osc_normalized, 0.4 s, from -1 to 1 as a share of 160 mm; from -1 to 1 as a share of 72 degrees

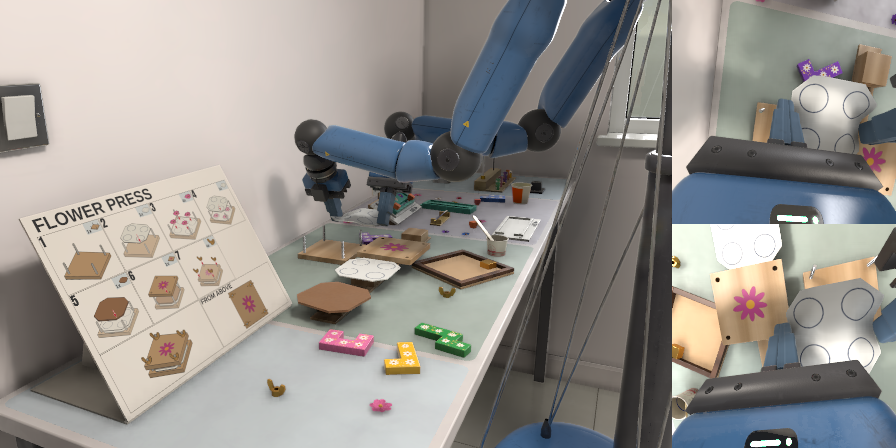R 434 192 83, -12 45 -88, 97 25 -1, 0. L 557 215 82, 11 -46 -88, -97 -25 1, 0. Base. Camera -347 1221 443, 64 -71 -27, -75 -67 -2

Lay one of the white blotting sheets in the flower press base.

[0.089, 0.169, -0.001, 0.000, 0.000, 0.000, 1.00, 0.093, 0.172, 0.002, 0.000, 0.000, 0.000, 1.00, 0.000, 0.000, 0.000]
